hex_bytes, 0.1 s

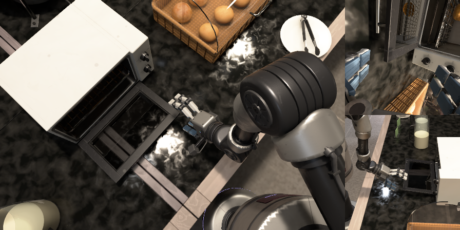R 19 822 243, -60 60 54, -38 -80 47, 120. Camera 930, -1 96 27, 100 1 0

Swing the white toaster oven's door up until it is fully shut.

82381C8E07B07F97A5005
